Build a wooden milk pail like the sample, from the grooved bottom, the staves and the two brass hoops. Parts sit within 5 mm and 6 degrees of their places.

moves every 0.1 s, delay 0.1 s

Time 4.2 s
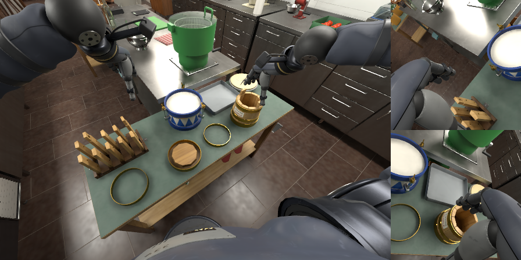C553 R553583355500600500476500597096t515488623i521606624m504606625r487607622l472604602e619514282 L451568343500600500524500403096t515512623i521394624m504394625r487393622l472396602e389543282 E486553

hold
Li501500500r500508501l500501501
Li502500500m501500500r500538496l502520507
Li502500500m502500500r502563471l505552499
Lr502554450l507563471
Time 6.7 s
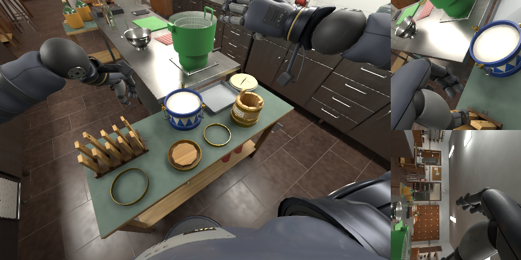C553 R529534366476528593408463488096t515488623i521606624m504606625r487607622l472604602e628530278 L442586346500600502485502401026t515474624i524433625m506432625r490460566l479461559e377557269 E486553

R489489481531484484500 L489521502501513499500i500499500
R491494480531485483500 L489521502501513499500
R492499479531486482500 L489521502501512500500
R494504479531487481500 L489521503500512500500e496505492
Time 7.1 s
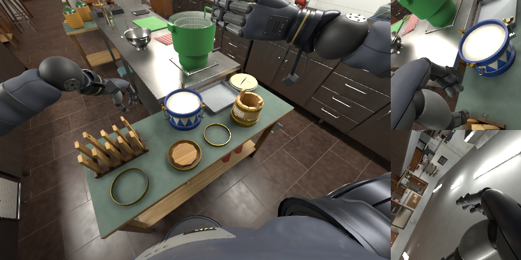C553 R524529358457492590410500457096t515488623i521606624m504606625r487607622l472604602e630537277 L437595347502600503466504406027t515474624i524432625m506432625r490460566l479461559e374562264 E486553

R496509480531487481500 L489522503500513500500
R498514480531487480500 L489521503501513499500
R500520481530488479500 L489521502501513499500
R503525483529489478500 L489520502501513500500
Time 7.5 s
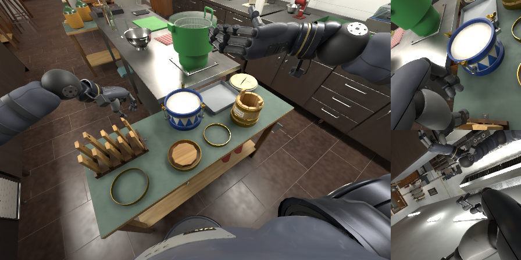C553 R522533348436470570426547452096t515488623i521606624m504606625r487607622l472604602e631543275 L433605348503600503449504414027t515474624i524432625m506432625r490460566l479461559e373565261 E486553

R506529485528489476500 L489521502501513500500
R509533487528489475500 L490521503501513500500
R513537490527490474500 L490520503501512499500
R518540492525490473500 L491519502501511500500
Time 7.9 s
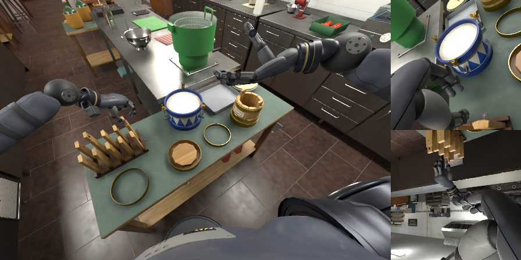C553 R524546341415472544457586471096t515488623i521606624m504606625r487607622l472604602e632555272 L428614349504600504433506426027t515474624i524432625m506432625r490460566l479461559e374569260 E486553

R523543495524490471500 L492517502500510500500
R527545497522491469500e500521491 L493515502500509500500
R533545499520492468500e501518487 L493512502501508500500
R539544500518492468500 L494511501501507500500
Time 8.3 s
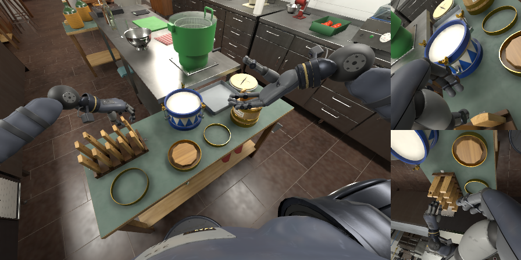C553 R534566338403500526500600502096t515488623i521606624m504606625r487607622l472604602e632566268 L425621350505600504423506436027t515474624i524432625m506432625r490460566l479461559e375573261 E486553

R540540500515493469500 L495509500500506500500
R537534501511494472500 L497507500500504500500
R530525501507496478500 L498505501500503500500
R520516500505498486500 L498504501500502500500
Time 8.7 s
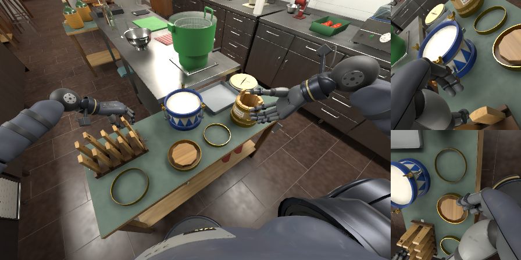C553 R551584338409536519540589524096t515488623i521606624m504606625r487607622l472604602e631572263 L423625351506600504419507442027t515474624i524432625m506432625r490460566l479461559e376575262 E486553

R510508500503499492500
R504503500 L499500499
hold
hold
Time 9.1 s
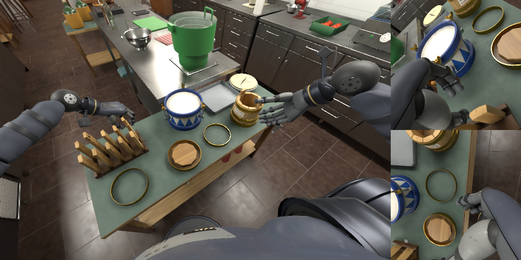C553 R555588338413545519548583527096t515488623i521606624m504606625r487607622l472604602e631573262 L423625351506600504418507443027t515474624i524432625m506432625r490460566l479461559e376575262 E486553

hold
L499506502
L499514503
L499527502
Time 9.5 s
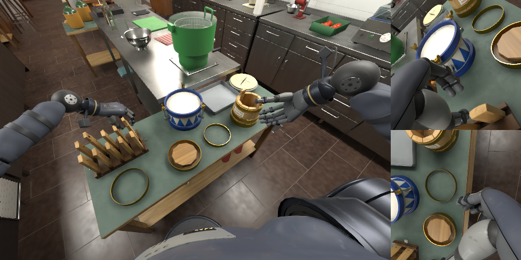C553 R555588338413545519548583527096t515488623i521606624m504606625r487607622l472604602e631573262 L422628351506600504418507443027t515474624i524432625m506432625r490460566l479461559e377576262 E486553

L500536501e507514503
L500536501e507513503
L500530500e506511502
L499522500
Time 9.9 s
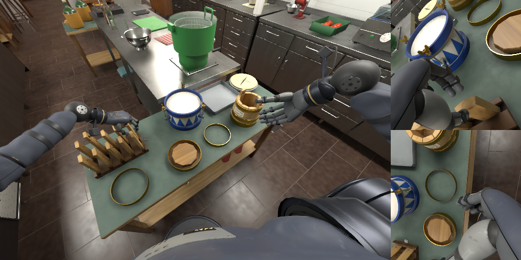C553 R555588338413545519548583527096t515488623i521606624m504606625r487607622l472604602e631573262 L422642352506600504418507443027t515474624i524432625m506432625r490460566l479461559e380581263 E486553

L499516499
L500508500
hold
L500500500
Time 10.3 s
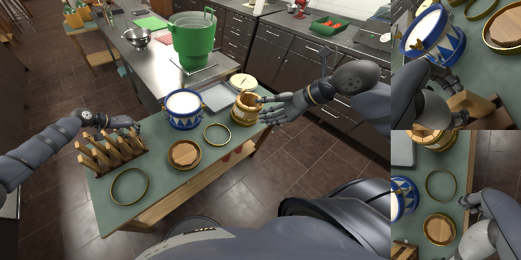C553 R555588338413545519548583527096t515488623i521606624m504606625r487607622l472604602e631573262 L422647352506600504418507443027t515474624i524432625m506432625r490460566l479461559e381583263 E486553

hold
Lt500496500i500504500m500504500
Lt500495500m500505500
Lt500495500i500505500m501505500
Lt500495500i500505500m501505500
Lt500496500i500505500m500505500
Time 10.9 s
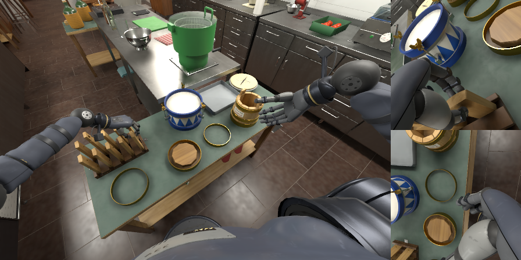C553 R555588338413545519548583527096t515488623i521606624m504606625r487607622l472604602e631573262 L422647352506600504418507443018t515469624i524436625m506437625r490460566l479461559e381583263 E486553

Lt500498500i500505500m500506500
Lt500496499i499502500m500502499
Lt501486495i499504498m500505497r500499498l500499498
Lt502477492i498508497m499508495r500500497l500500497
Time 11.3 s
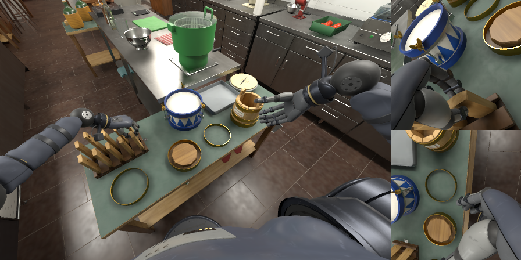C553 R555588338413545519548583527096t515488623i521606624m504606625r487607622l472604602e631573262 L422647352506600504418507443015t515469625i524440626m507440626r490460566l479461559e381583263 E486553

Lt502476491i498510496m499510495r500500497l501500497
L500499500t502478492i498511496m499512495r500500497l501499497
L500493500r500500497l501499498
L501484500r500500497l500500498
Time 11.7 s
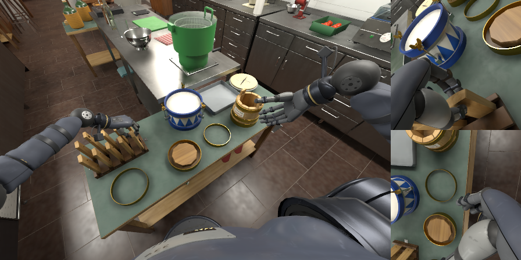C553 R555588338413545519548583527096t515488623i521606624m504606625r487607622l472604602e631573262 L422647352506600504418507443012t515467624i523439625m506440625r490460562l479460556e381583263 E486553

L504474499500501500500m499511495r500500497l500500498
L509469498500503500500
L523476496500506500500r500499497l500499498
L538487494500510500500
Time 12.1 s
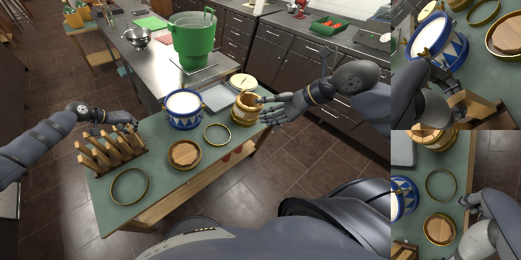C553 R555588338413545519548583527096t515488623i521606624m504606625r487607622l472604602e632573262 L425636351506600504416507446012t515467624i523439625m506440625r490460559l479460553e379579264 E486553

R500500500 L551496492500513500500e511500515
L557498490500514500500r500499499l500499499e515501520
L560499489499515500500e519503521
L560499489499515500500e522505522
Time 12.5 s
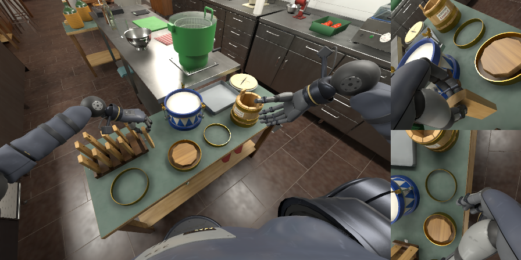C553 R555588338413545519548583527096t515488623i521606624m504606625r487607622l472604602e631573262 L447634347506600503407507463012t515467624i523439625m506440625r490459557l478459552e386580271 E486553

L560499490500515499500t502478492r499499499e525505523
L560499489500515499500
L560498489500515500500
L559498489500515500500
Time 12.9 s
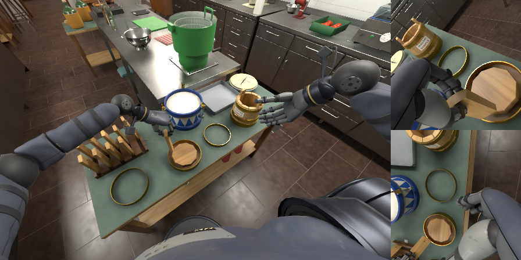C553 R555588338413545519548583527096t515488623i521606624m504606625r487607622l472604602e631573262 L473634343507600501401507485012t515467624i523439625m506440625r490458556l478458551e398582282 E486553

L557498490500515500500
L554500491500514500500e537501520
L542504492500510499500e531501515
L528509495500507499500
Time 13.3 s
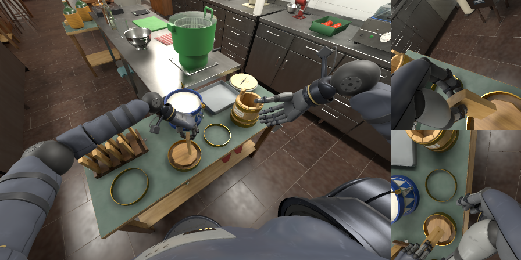C553 R555588338413545519548583527096t515488623i521606624m504606625r487607622l472604602e631573262 L497633338506600499400506506012t515467624i523439625m506440625r490458556l478458551e413583290 E486553

L514513497
L504515499
L499510500
hold
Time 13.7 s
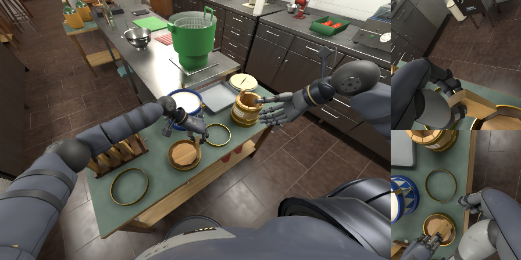C553 R555588338413545519548583527096t515488623i521606624m504606625r487607622l472604602e631573262 L502639338507600499401507510012t515467624i523439625m506440625r490458556l478458551e418586291 E486553

hold
hold
L500500500500501501500t501478492r500499500
L500501501500502502500
L500502501500502502500
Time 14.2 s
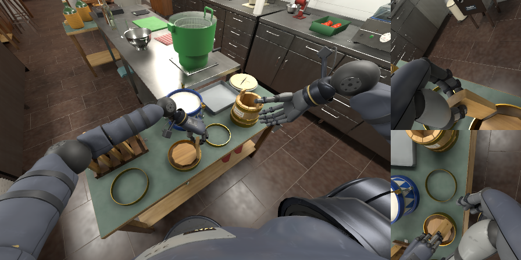C553 R555588338413545519548583527096t515488623i521606624m504606625r487607622l472604602e631573262 L502640338506600499401506511012t515467624i523439625m506440625r490458556l478458551e418586291 E486553

L500504501
L500505500
L500505500
L499505500500500499500
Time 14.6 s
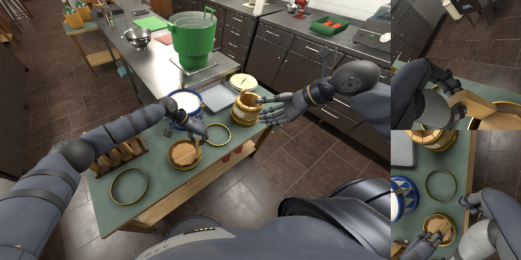C553 R555588338413545519548583527096t515488623i521606624m504606625r487607622l472604602e631573262 L502642338505600499401505513012t514467624i523439625m506440625r490457556l478458551e419587291 E486553

L499506500
L499506500500500499500
L499505500
L499505500500500499500
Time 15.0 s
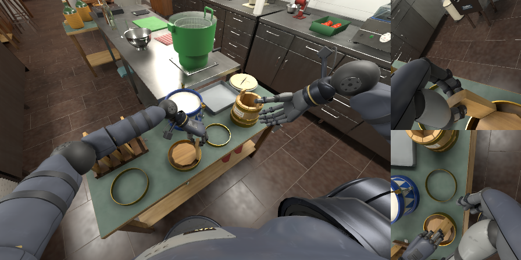C553 R555588338413545519548583527096t515488623i521606624m504606625r487607622l472604602e631573262 L502644338506600498401506513012t514467624i523439625m506440625r490457556l478458551e420588290 E486553

L499506500
L499506500
hold
hold
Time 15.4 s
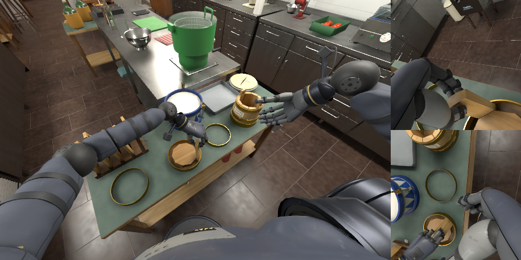C553 R555588338413545519548583527096t515488623i521606624m504606625r487607622l472604602e631573262 L502646338507600499401507513012t515467624i523439625m506440625r490457556l478458551e420589290 E486553

L500502500
hold
L500502500500500500500t501482493i499509497m500509496
L499501500t500492498i500504499m500504499
L499500500t500501500i500499500m500499500
L500499500t500502500i500498500m500498500
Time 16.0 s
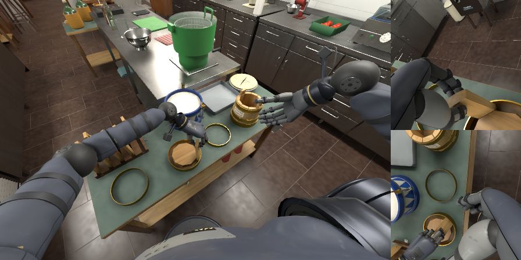C553 R555588338413545519548583527096t515488623i521606624m504606625r487607622l472604602e631573262 L502646338507600499401507513014t515468624i523439625m506439626r490457556l478458551e420589290 E486553

L500499500t500503500i500497500m500497500
L500493499t500503500i500496500m500496500
L499486499t500505500i500495500m500494500r500501502l500501501
L494480502501499500500r500502506l501502505
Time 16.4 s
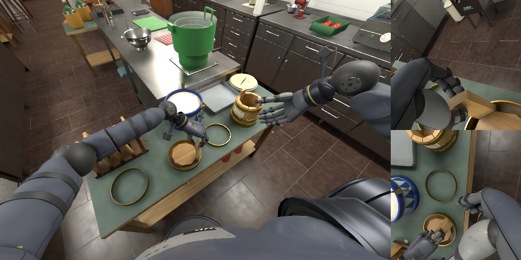C553 R555588338413545519548583527096t515488623i521606624m504606625r487607622l472604602e631573262 L502643338507600499401507513022t514472624i523434625m506434626r490457557l478459551e419588290 E486553

L487478505500497500500r500501505l500501504
L472482509500494500500r500501503l500501503e477488497
L455489514500490500500r500500502l500500502e469490491
L444493518500488500500r500500502e466492486
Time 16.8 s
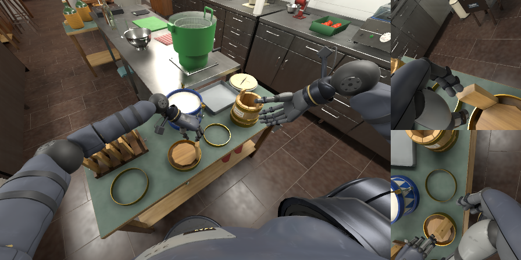C553 R555588338413544519548583527096t515488623i521606624m504606625r487607622l472604602e631573262 L490636342507600500400507504027t514474624i523432625m506432626r490459562l478460556e409584288 E486553

L440493519500487500500r500500502l501500502
L439493520500486500500r500500502
L439493520500486500500r500500502l500500502
L439493520500486500500l500500502
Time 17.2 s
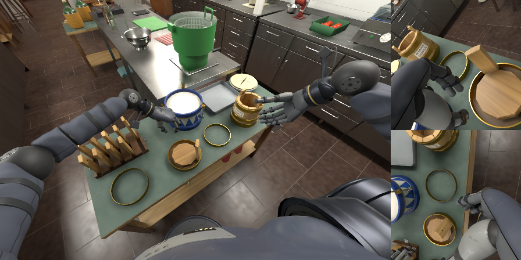C553 R555588338413545519548583527096t515488623i521606624m504606625r487607622l472604602e631573262 L464633350507600501402507483028t514474624i523432625m506432626r490459564l478460558e397581281 E486553

L439493520500487501500r500500501e480489489
L439493520500487501500r500501501
L439492521500486500500
L439492520500486500500
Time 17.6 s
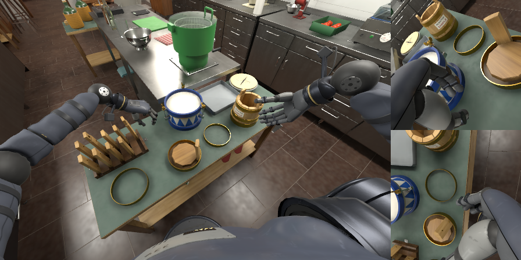C553 R555588338413545519548583527096t515488623i521606624m504606625r487607622l472604602e631573262 L438629359507600503407507464028t514474624i523432625m506432626r490460566l478461560e389577277 E486553

L440493520500486500500
L445495518500488501500
L452497516500489501500
L467506511501492501500
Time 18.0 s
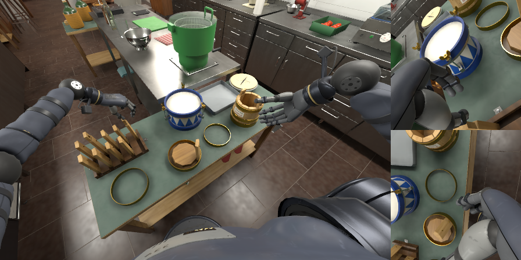C553 R555587338413545519548583527096t515488623i521606624m504606625r487607622l472604602e632573262 L414627367506600504416507447028t514474624i523432625m506432626r490460566l478461560e388575277 E486553

L483518506e505502504
L494523502500499500500
L498518501
L500511500
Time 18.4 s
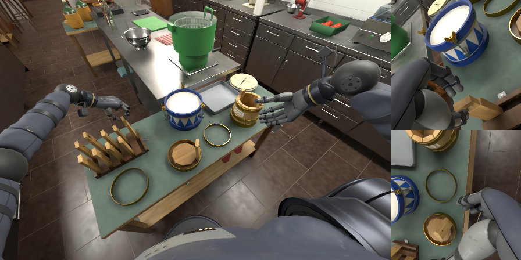C553 R555588338413545519548583527096t515488623i521606624m504606625r487607622l472604602e631573262 L409635369506600504418507444028t514474624i523432625m506432626r490460566l478461560e391577279 E486553

L500504500
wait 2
Lt501497500i500502500m500503500
Lt501495500i500504500m500505500
Li500504500m500505500
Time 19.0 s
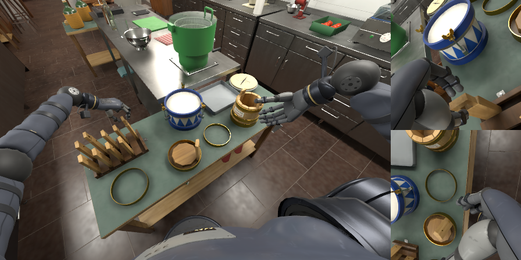C553 R555588338413545519548583527096t515488623i521606624m504606625r487607622l472604602e631573262 L409636369506600504417507444025t515473624i523433625m506433626r490460566l478461560e391577279 E486553

Lt500496500i500504500m500506500
Lt500496500i500504500m500506500
Lt500496500i500504500m500506500
Lt500496500i500505500m500506500
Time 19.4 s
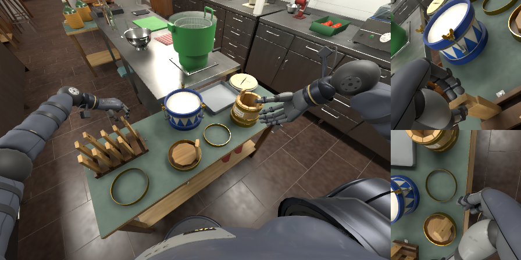C553 R555588338413545519548583527096t515488623i521606624m504606625r487607622l472604602e631573262 L409636369506600504417507444013t515468624i523438625m506440626r490460566l478461560e391577279 E486553

Lt500496500i500505500m500506500
Lt500501500i500505500m500500499
Lt500497499i500501500m500503499
Lt501487496i499504498m500506497r500500499l501500499
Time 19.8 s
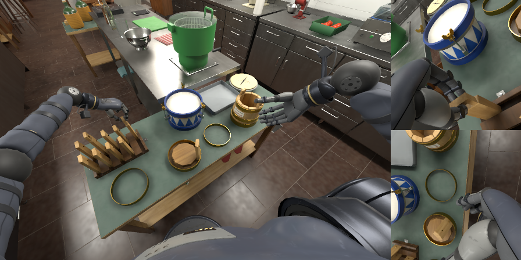C553 R555588338413545519548583527096t515488623i521606624m504606625r487607622l472604602e631573262 L409636369506600504417507444010t515468625i524443626m506443626r490460566l478461560e391577279 E486553

Lt502478493i498507497m500510496r500500497l501500497
Lt502475491i498510496m499512494
L500493500t502477491r500500497
L501485500t502477491i498511496m499513494r500500497l501500498
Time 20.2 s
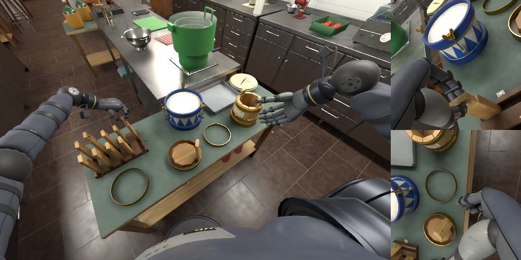C553 R555588338413545519548583527096t515488623i521606624m504606625r487607622l472604602e631573262 L409636369506600504417507444007t516465624i523443625m506444626r490460563l479460557e391577279 E486553

L504475499l501500498
L510469498r500500497l500500498
L526474494l500500498
L544487490500501500500i499511496r500499497l500500498e492497494
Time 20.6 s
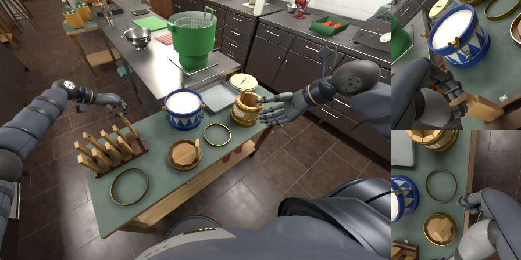C553 R555588338413545519548583527096t515488623i521606624m504606625r487607622l472604602e632573262 L412625368506600504418507444007t516465624i523443625m507444626r490460560l479460555e387574276 E486553

L556496488e496500496
L562498487500501500500t501477491r500499498l500499498e501502501
L564499486500502500500e505502505
L564499486e509501509
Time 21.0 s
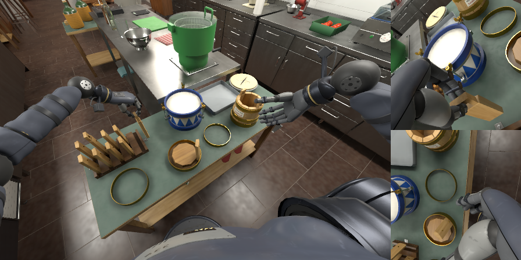C553 R555588338413545519548583527096t515488623i521606624m504606625r487607622l472604602e631573262 L437623363505600504417506445007t516465625i524443625m508444626r490459557l479460552e387574276 E486553

L564499486500501499500r500499499l500499499e513501513
L564499486500501499500e516501515
L564499486500502500500e520501517
L564499486r499499499e524501519
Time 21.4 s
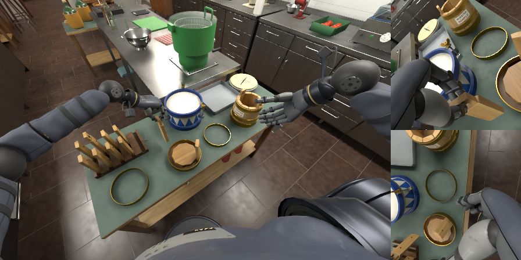C553 R555588338413545519548583527096t515488623i521606624m504606625r487607622l472604602e631573262 L464623357505600504415507447007t516465625i524443625m508444626r490458556l478459551e394574282 E486553

L563499486499501500500e527500520
L562499487500501499500
L551502489500501499500
L537507491500501500500
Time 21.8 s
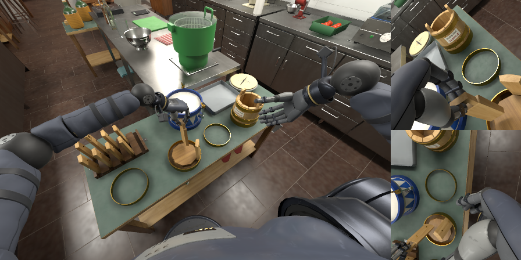C553 R555588338413545519548583527096t515488623i521606624m504606625r487607622l472604602e631573262 L491623351506600504414507449007t516465625i524443625m508444626r490458556l478459551e406575290 E486553

L520512495
L508515498
L501512500
L499505500
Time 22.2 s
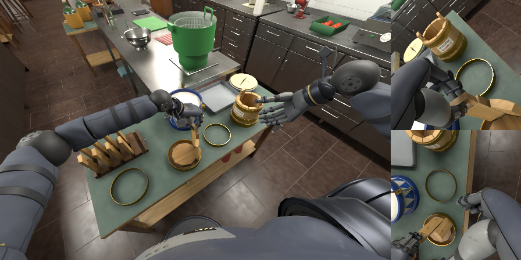C553 R555588338413545519548583527096t515488623i521606624m504606625r487607622l472604602e631573262 L499628350505600503414506449007t516465625i524443625m508444626r490458556l478459551e410578291 E486553

hold
hold
hold
L500500498501502500500
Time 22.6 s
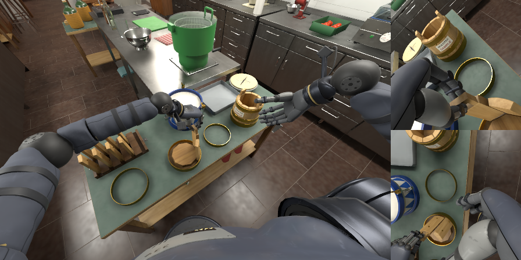C553 R555588338413545519548583527096t515488623i521606624m504606625r487607622l472604602e631573262 L499629350505600504414506449007t516465624i524443625m508444626r490458556l478459551e410578291 E486553

L501500495501504499500
L501500494501504499500t502477491i498510496m498513493r500499500
L501502497501502500500
L500504499
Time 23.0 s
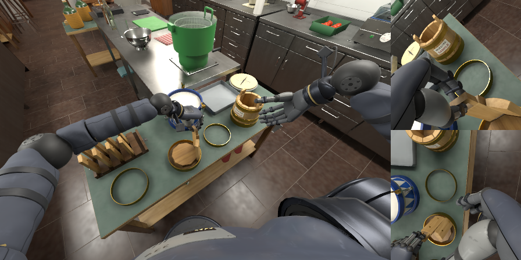C553 R555588338413545519548583527096t515488623i521606624m504606625r487607622l472604602e631573262 L499629348506600505412508453007t516465625i524443625m508444626r490457556l478459551e409579290 E486553

L500505499
L499505499500500499500
L499506500501500499500
L499505500501500499500
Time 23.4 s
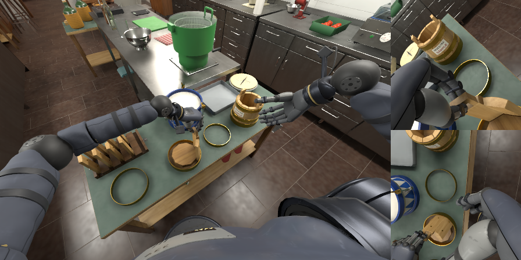C553 R555588338413545519548583527096t515488623i521606624m504606625r487607622l472604602e631573262 L499631348507600505412508454006t516465625i525443625m508444626r490457556l478459551e409580290 E486553

L499505499
L499505499
L499506499500500499500
L499506500
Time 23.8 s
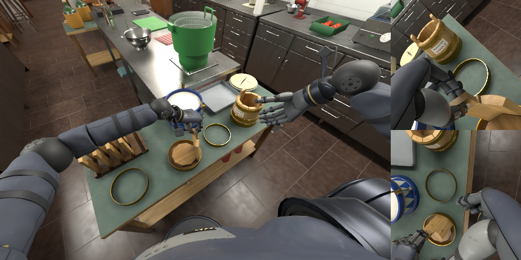C553 R555588338413545519548583527096t515488623i521606624m504606625r487607622l472604602e631573262 L499634348507600506412509454006t516465625i525443625m508444626r490457556l478459551e409582289 E486553

L499504500
L500502499
hold
hold
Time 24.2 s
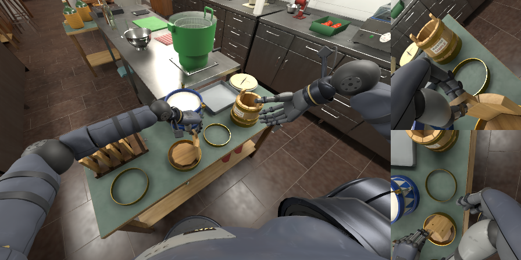C553 R555587338413545519548583527096t515488623i521606624m504606625r487607622l472604602e631573262 L499635348508599506412510454006t516465625i525443625m508444626r490457556l478459551e409583289 E486553

L500500500500500500500t502480492i498508497m498511494
Lt501491498i499503499m499505498
L500499499t500501500i500499500m500499500
L500498499t500502500i500498500m500498500
L500492500t500503500i500497500m500497500e498493502
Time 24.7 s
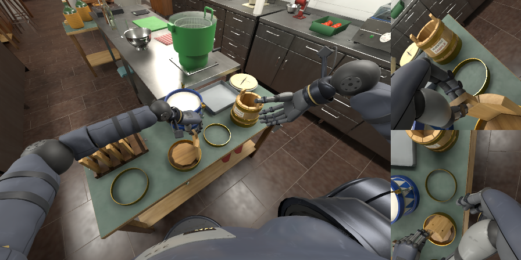C553 R555588338413545519548583527096t515488623i521606624m504606625r487607622l472604602e631573262 L499635347508599506412510454010t516467625i525442625m508442626r490457556l478459551e409583289 E486553

L500485500t500503500i500496500m500496500
L497480500t499509500i500491500m500489500r500502503l500501501
L492481499t499506499m499491499r500503504l501502505
L478490499500499500500i499495500r500502506l500501504
